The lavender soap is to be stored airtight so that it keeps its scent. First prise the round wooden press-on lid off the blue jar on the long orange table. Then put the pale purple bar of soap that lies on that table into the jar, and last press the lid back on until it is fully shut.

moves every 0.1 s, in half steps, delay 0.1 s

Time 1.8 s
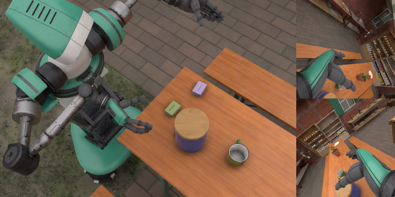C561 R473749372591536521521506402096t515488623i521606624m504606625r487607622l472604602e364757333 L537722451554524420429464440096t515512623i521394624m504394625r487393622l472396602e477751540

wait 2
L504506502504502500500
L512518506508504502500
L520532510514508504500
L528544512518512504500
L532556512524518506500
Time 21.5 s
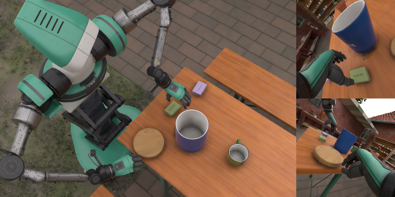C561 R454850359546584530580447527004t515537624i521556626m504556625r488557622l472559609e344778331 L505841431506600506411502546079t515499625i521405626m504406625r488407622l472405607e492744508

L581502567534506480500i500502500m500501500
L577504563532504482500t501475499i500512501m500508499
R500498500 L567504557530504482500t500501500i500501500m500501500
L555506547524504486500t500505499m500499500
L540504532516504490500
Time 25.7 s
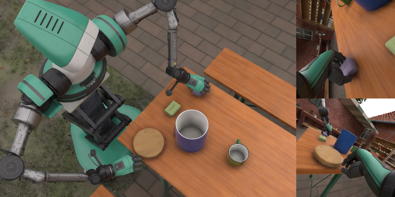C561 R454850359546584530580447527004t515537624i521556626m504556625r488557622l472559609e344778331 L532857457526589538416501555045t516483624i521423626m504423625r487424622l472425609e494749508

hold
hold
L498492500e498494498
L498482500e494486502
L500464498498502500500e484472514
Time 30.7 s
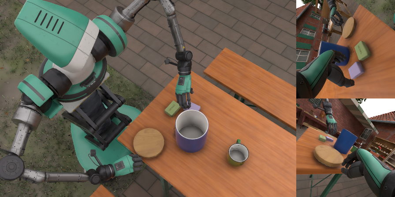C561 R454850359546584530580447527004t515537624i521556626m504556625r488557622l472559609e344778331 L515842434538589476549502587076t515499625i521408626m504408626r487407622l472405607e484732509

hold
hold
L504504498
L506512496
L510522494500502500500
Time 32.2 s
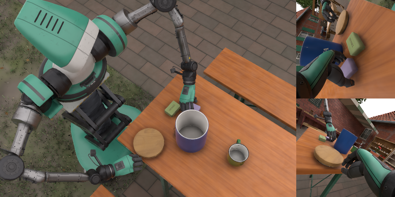C561 R454850359546584530580447527004t515537624i521556626m504556625r488557622l472559609e344778331 L520858430538589475552502585076t515499625i521408626m504408626r487407622l472405607e494746505

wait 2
Li500501500m500502500r500502500l500502501
Lt500497500i500504500m500504500r500504500l500504502
Lm500504500r500504500l500504502
Li500504500m500505500r500504500l500504501
Lt500497500i500503500m500505500r500504500l500505501
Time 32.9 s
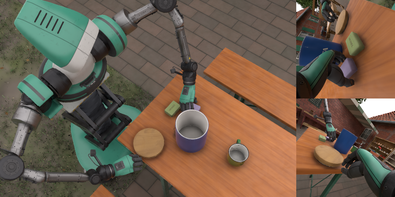C561 R454850359546584530580447527004t515537624i521556626m504556625r488557622l472559609e344778331 L520858430538589475552502585071t515497625i521411626m504411626r487410622l472409609e494746505

Li500504500m500505500r500504500l500503500
Lt500497500m500505500r500505500l500500499
Lt500497500i500504500m500506500r500505500l499497498
Lt500497500i500504500m500506500r500505500l499497498
Lt500497500i500504500m500506500r500505500l499496498
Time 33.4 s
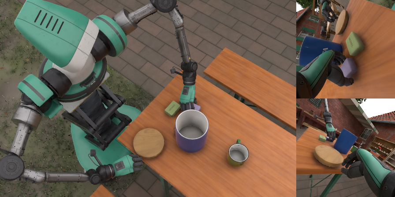C561 R454850359546584530580447527004t515537624i521556626m504556625r488557622l472559609e344778331 L520858430538589475552502585060t515493625i521416626m504419626r488417622l473418611e494746505

Lt500497500i500504500m500506500r500505500l499494498
Lt500497500i500505500m500506500r500505500l499492498
Lt500496500i500505500m500506500r500505500
Lt500496500i500506500m500502500r500506500
Lt500500499i500506500m500501499r500506500
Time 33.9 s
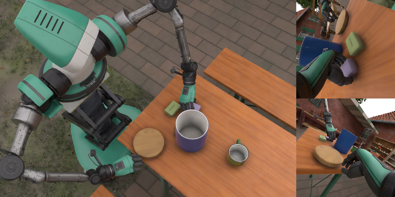C561 R454850359546584530580447527004t515537624i521556626m504556625r488557622l472559609e344778331 L520858430538589475552502585049t515489625i521424626m504427626r488426622l472411609e494746505

Li500506500r500506500
Lt500495500i500502500m500503499r500501500
Lt500484499i500505499m500505499r500502499
Lt501475497i500508497m500507498r500503499l500501500
Lt501474496i500511497
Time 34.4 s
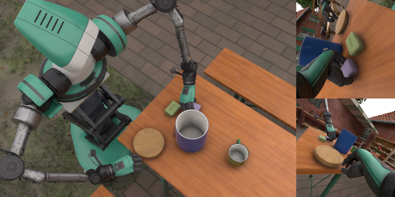C561 R454850359546584530580447527004t515537624i521556626m504556625r488557622l472559609e344778331 L520858430538589475552502585046t516490624i521428626m504429625r487429622l472410609e494746505

Lt500474496i500513497m501509498
Ll500502500
hold
hold
L500492500l500501500
L500484500500498500500
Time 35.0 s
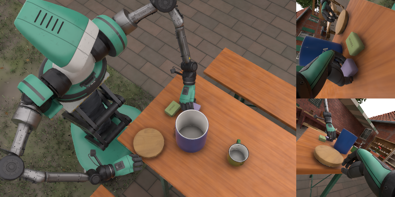C561 R454850359546584530580447527004t515537624i521556626m504556625r488557622l472559609e344778331 L520858430538589475552502585044t516488625i521428625m504429626r487430622l472413609e494746505

L500470500500496502500
L500458502498492504500m500509497l500501500
L500446500498486506500
L500442500498478508500
L500444500496472510500
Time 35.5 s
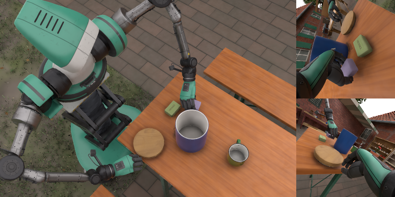C561 R454850359546584530580447527004t515537624i521556626m504556625r488557622l472559609e344778331 L520848430537590477546504589044t516488625i521429625m504429626r487430622l472415609e490740506

L500446500496468512500l500501500
L500450500496466514500
L500452500496466514500
L500454500496466514500
L500452500496466514500l500501500
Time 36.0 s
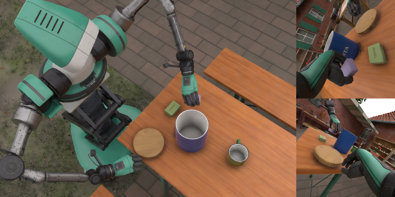C561 R454850359546584530580447527004t515537624i521556626m504556625r488557622l472559609e344778331 L520835430532593483518512598044t516488625i521429625m504429626r487430622l472416609e483732511

L500452500494464514500
L500452498494464514500
L500454498496464514500
L502452498496466514500
L500452498496466512500t499475495i499512497l500501500
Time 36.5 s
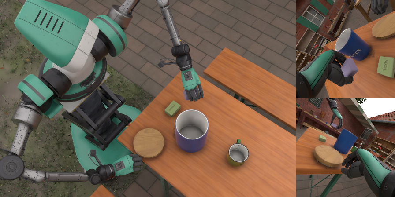C561 R454850359546584530580447527004t515537624i521556626m504556625r488557622l472559609e344778331 L520824430525596488485516597044t516488625i521429625m504429626r487430622l472417609e476727516

L500452496496466512500e480494522
L500454492496466514500e490508532
L500456488494466514500e498518532
L498456478494466514500e508524524
L494458468496466512500e514518506
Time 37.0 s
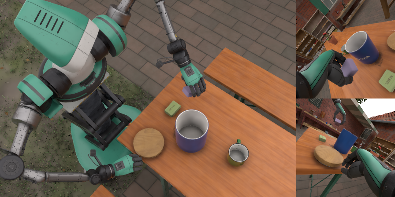C561 R454850359546584530580447527004t515537624i521556626m504556625r488557622l472559609e344778331 L520812428516598490454517587044t516488624i520429625m504429626r487430622l472418609e471726521

L493464452498470512500e522508482
L491472440498476510500e530504462
L489482426498482506500e535500442
L487490416498488504500e539504432
L485500410e547516429
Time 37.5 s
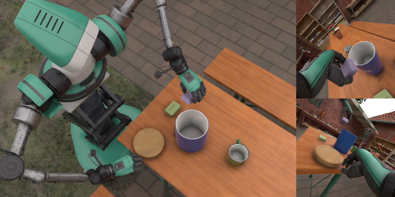C561 R454849359546584530580447527004t515537624i521556626m504556625r488557622l472559609e344778331 L518805414510599491434514574044t516488624i520429625m504429626r487430622l472418609e478728516

L485504410e549528431
L485506418e543530437
L487506430e533530444
L491502450e522522460
L494502468e514516476
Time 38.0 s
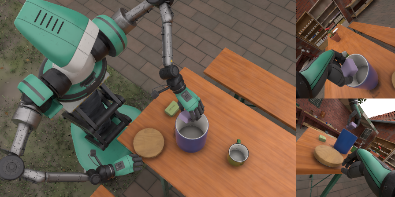C561 R454850359546584530580447527004t515537624i521556626m504556625r488557622l472559609e344778331 L515806393509599491433513573044t516488624i520429625m504429626r487430622l472418609e488734498

L496498484t498475496r501504499l500501500
L498500496498500500500
hold
hold
L500506500502500502500
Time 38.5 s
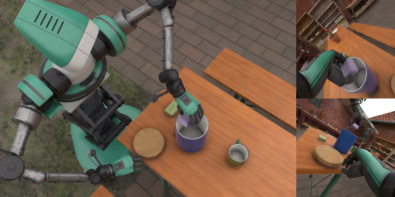C561 R454850359546584530580447527004t515537624i521556626m504556625r488557622l472559609e344778331 L515806390509599490433514573044t515488624i520429625m504429626r488430622l472419609e490736495

L500514500e510516496
L502528498506500504500e518528492
L504538498508500508500e522536488
L504550496510500510500e522540478
L502556496512500512500
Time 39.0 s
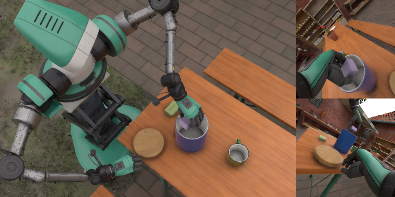C561 R454849359546584530580447527004t515537624i521556626m504556625r488557622l472559609e344778331 L515813390505600494433508573044t515488624i520429625m504429626r488430622l472419609e493740493

L500560498514500512500
L500560498514500512500
L500562498512500512500
L500560500512500510500
L500558500512500510500
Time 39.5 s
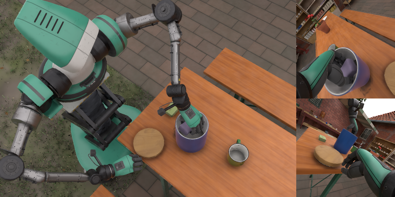C561 R454850359546584530580447527004t515537624i521556626m504556625r488557622l472559609e344778331 L515829390494600506433492573044t515488624i520429625m504429626r488430622l472419609e496747485

L500556500512500510500t500474496i500511498m500510497l500501500
L500554498510500508500
L500552498508500508500
L500548500506500506500
L500542500506500506500l500501500
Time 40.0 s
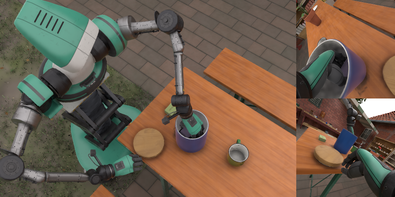C561 R454850359546584530580447527004t515537624i521556626m504556625r488557622l472559609e344778331 L515845390485598516434479572044t515488624i521429626m503429626r488430622l472419609e498754477

L500534500
L500528500502500502500
L500520500l500502500
L500514500
L500508500e504514502
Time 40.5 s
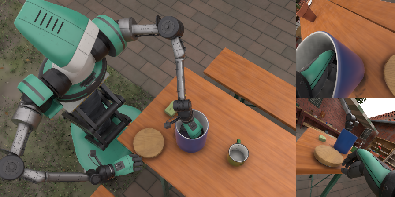C561 R454850359546584530580447527004t515537624i521556626m504556625r488557622l472559609e344778331 L515851390483597518434476572044t515488624i521429626m503429626r488430622l472421609e498757474

L500506502t500481497i500509498m500507497r500503499e504512504
Lt500493500i500503500m500502500r500501500
Lt499500500i500499500m500499500r500499500l500499500
Lt499501500i500498500m500498501r500498500l500498500
L500500500t499501500i500498500m500498500r500497500l500497500
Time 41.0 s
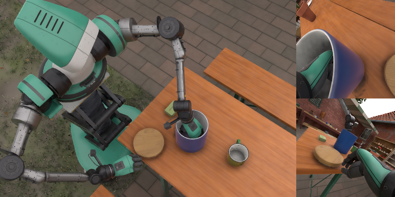C561 R454850359546584530580447527004t515537624i521556626m504556625r488557622l472559609e344778331 L515853390484597518434476572047t516491625i521428626m503428626r488429622l472421609e499759474

Lt500502500i500498500m500497500r500497500l500496500
Lt500504500i500493500m500493500r500493500l500494500
Li500490500m500489500r500488500l500494500
Lt500501500l501497500
Lt500497500
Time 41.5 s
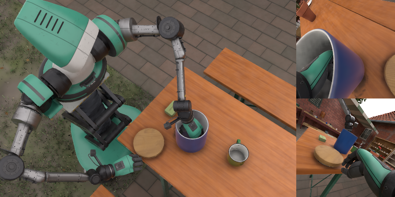C561 R454850359546584530580447527004t515537624i521556626m504556625r488557622l472559609e344778331 L515853390484597518434476572061t515494624i521418626m503419626r488419622l472413609e499759474

Lt500496500m501499500r500499500
hold
hold
L500492500
L500480500498500498500
L498464502496500496500
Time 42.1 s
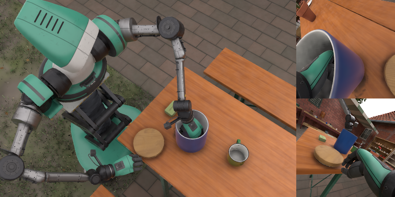C561 R454850359546584530580447527004t515537624i521556626m504556625r488557622l472559609e344778331 L515852390484597517434476572059t515491625i521416626m504416626r488416622l473413609e499759474

L498452502494500494500
L500438502492500492500
L500428502490500492500
L500420502488500490500
L498414502484500486500
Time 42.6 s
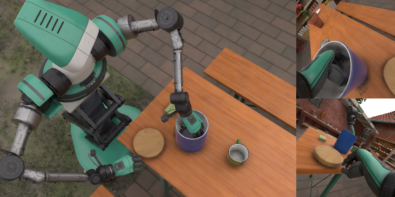C561 R454850359546584530580447527004t515537624i521556626m504556625r488557622l472559609e344778331 L515837390490599511433486573059t515491625i521416626m504416626r488416622l473413609e498752480

L498408502482500484500
L494406504480500482500
L482412508480498486500e489480552
L464424512480494490500t500503500i500497500m500497500r500497500l500497500
L442446515484490498500t500509500i500491500m500491500r500491500l500492498
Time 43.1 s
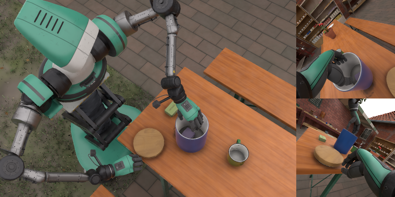C561 R454850359546584530580447527004t515537624i521556626m504556625r488557622l472559609e344778331 L513815391504600494432507573059t515491625i521416626m504416626r488416622l473413609e495744492

L424466517486488504500t500514500i500486500m500486500r500486500l500489496
L408490521488484510500t500516499i500484499m500483499r500487500l500489495
L400508525490482514500t500513498i500487498m500486499r500489500l500491496
L398524527490482516500r500491500l499493496
L406536527490482516500m500497500e506508490
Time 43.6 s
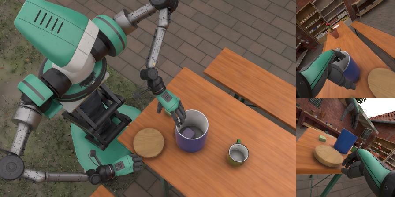C561 R454850359546584530580447527004t515537624i521556626m504556625r488557622l472559609e344778331 L491810395500598482422512562096t515510623i521396625m504395625r487397622l473398604e492741499

L420552527490482516500
L438564525490482516500
L460578524490484516500l500500501
L478586522490486514500
L492594520492486514500
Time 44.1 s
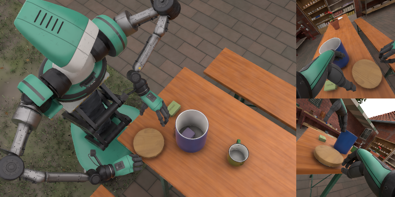C561 R454850359546584530580447527004t515537624i521556626m504556625r488557622l472559609e344778331 L474825401491595472413506548096t515512623i521394624m504394625r487393622l472395602e495745494

L500594520492488512500
L506584516494490510500l500498499
L506572514494490508500
L504552510496492506500
L502534508
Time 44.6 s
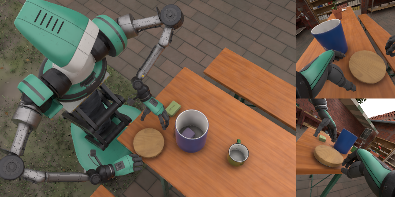C561 R454850359546584530580447527004t515537624i521556626m504556625r488557622l472559609e344778331 L474847405485592465408500539096t515512623i521394624m504394625r487393622l472396602e500759492

L502516502
hold
L500500500
hold
hold
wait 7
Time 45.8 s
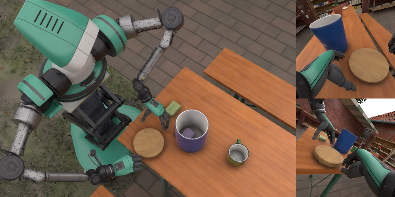C561 R454850359546584530580447527004t515537624i521556626m504556625r488557622l472559609e344778331 L474850405485592464408500539096t515512623i521394624m504394625r487393622l472395602e501762491

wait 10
R500500500
R500506498 L500504498
R502512496 L502510496
R502520494 L504518492
R504526492 L504524486
R506530496 L500526482
R508526504 L498524478
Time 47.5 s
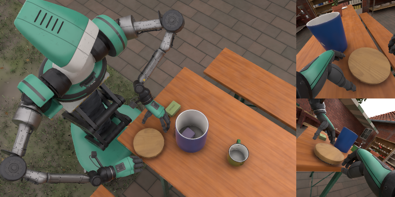C561 R455853358546584530580447527004t515537624i521556626m504556625r488557622l472559609e345780331 L475853404485592464408500539096t515512623i521394624m504394625r487393622l472395602e501764488

R510518512 L494516478
R510508518 L490508480
R508502520 L492502482498498500500
R506500520 L492500484
R506500516 L494500488
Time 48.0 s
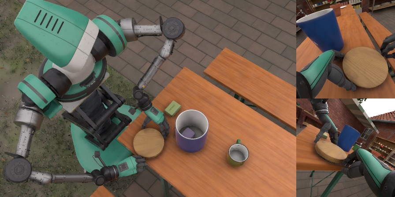C561 R457858361546584530580447527004t515537624i521556626m504556625r488557622l472559609e348784331 L474857398485592464408500538096t515512623i521394624m504394625r487393622l472395602e501767481

R506498512 L496500490
R504500510 L496500492
R502500510 Lt503499501i502502501
Ri501506502 Lt504498501i502503501
Ri501507502 Lt505497502i503504502
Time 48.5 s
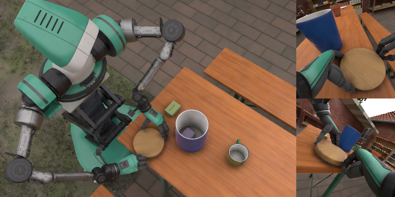C561 R458857363546584529580447527001t515537624i520551624m504556625r488557622l472559609e348784331 L473857396485592464407500538096t512515622i519391623m504394625r487393622l472395602e501767479

R500502508i501508502 Lt506495502i503505502
Ri501509502
R500500508i501510503 L498498496t507494502i503506502
R502494508i501511503 L498492496t507493502r500500499
R502484510i502512504 L496482494t507493502i503507502e498482496
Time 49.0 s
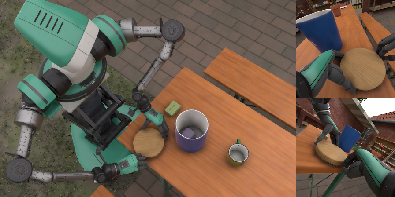C561 R458857363546584529580447527001t515537624i521552623m504556625r488557622l472559609e348784331 L473857396485592464407500538096t513515622i520392623m504394625r488393622l472395602e501767479

R502466510i502513504 L494464494t508492503
R500446510 L494446494500502500500i503508503
R502422510i502515504 L494424494t510491503r500500501
R502408510 L494408494t510490503i503509503
R500398510i502517505 L492398496t511490503i503510503
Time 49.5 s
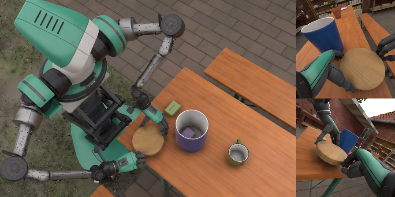C561 R458845363546584529580447527001t515537624i521552624m504556625r488557622l472559609e345775331 L473845396485592464407500538096t512514622i520391623m504394625r488393621l472395602e500757483

R500396510 L492396494t511489503i504511503
R502394510i502518505 L496396494t511489503i504513504
R508398512i502518504 L502398494t511490503i504515504
R520406514502500500500i502519504 L514404496500504500500t511491503i504517505
R532418516502502502500i503520504e528430514 L530416496500506500500t512492502i504517505
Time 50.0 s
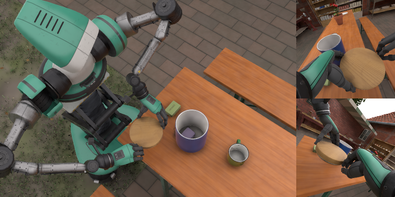C561 R458822363546584529580446526002t515537624i521553625m504556625r488557622l472559609e342761333 L473822396486592464407500538096t513514622i520392623m504394625r488393622l472395602e496747492

R550438519500506502500e544446509 L550436497498510502500
R566456521500508500500i503522504e554472501 L566456499498512502500t511491502
R576476525500508500500i503523504 L580476499498512500500t510492502
R582488527500508500500i503524504 L586486499500512500500
R584496527500510500500i503524505 L586494499498514500500t509494501i505516504
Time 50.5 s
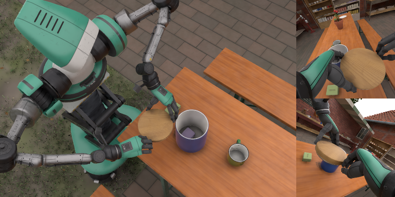C561 R472808366547584525582447521002t515537624i521553624m504556625r488557622l472559609e355751335 L490808398483592465410500544096t515515622i520393623m504394625r488393622l472395602e494749509

R586498529502510498500i503525505 L586496499498514500500
R586498529500510498500 L586498499498514500500t509494501
R586498529500508498500i504525505 L584498499498514500500
R582500529500508498500 L580502499498514500500e506520504
R578502529500508498500i504525504 L574506499498512500500t508495501i506517505
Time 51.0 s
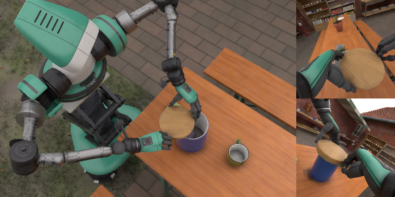C561 R491808369549584521584447513002t515537624i521554625m504556625r488557622l472559609e370755334 L511807400480592467414500552096t515514622i520392623m504394625r488393622l472395602e494753513

R564506525500506498500i504525504 L556510497498510500500t506495501
R548508523502504498500 L538510494498508500500i506518505
R530508518 L516512492
R518506516500500498500i504525504 L502510492498506500500t507495501
Li507518505
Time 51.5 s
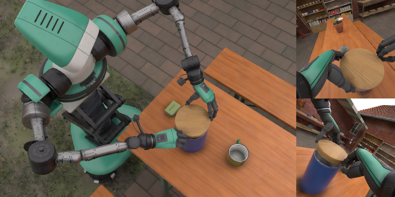C561 R504811372551584519585447508003t515537624i521556625m504556625r488557622l472559609e382761336 L527810401478592468417500556096t512514621i520391623m504394625r488393622l472395602e495756513

Ri503525503
hold
hold
hold
hold
hold
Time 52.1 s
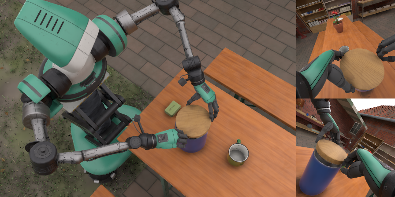C561 R505812372551584518584447508003t515537624i521556625m504556625r488557622l472559609e382763336 L528811401478592468418500557096t512514621i521391623m504394625r488393622l472395602e495756513

hold
hold
Ri504525504
hold
hold
Ri504524503
hold
Ri504523503
Li505518505
Ri504524503
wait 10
Ri503525504 Lt509495502
hold
hold
hold
Li505517504
Ri504523503
hold
hold
Ri504523503
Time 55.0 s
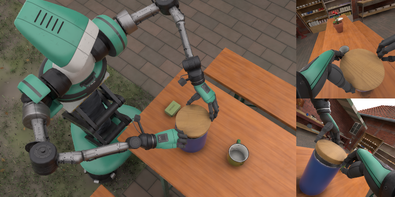C561 R505811372551584518584447508004t515537624i521557626m504556625r488557622l472559609e382763336 L528811402478592468418500557096t512515621i521392623m504394625r488393622l472395602e495756513

Lt510494501
hold
hold
Ri503523504 Lt509494502i504517505
Lt508494502
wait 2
Ri504522503
hold
L486500490
R502492512i504522503 L486502490
R500488510i504522503 L484506490
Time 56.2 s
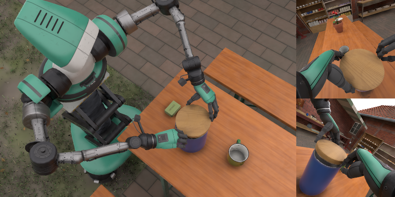C561 R505812372551584518584447508003t515537624i521556626m504556625r488557622l472559609e382763336 L528811401478592468418500557096t511515621i521391623m504394625r488393622l472395602e495756512

R498482508 L482512488t509494502
R496482506i503522503 L480516488
R496486506 L482516488
R498496506 L484514490i505517504
R502504508i503521503 L486512490
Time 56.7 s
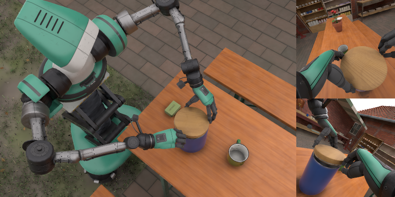C561 R503808371551584518584447508004t515537624i521557625m504556625r488557622l472559609e380760336 L526814400478592468418500557096t512515621i521392623m504394625r488393622l472395602e496757512

R504506510 L490510492i505516504
R506506512i503520504 L492504496
R506502516 L494500498
R508502520 L496500500
R512502522 L498500502t506494501
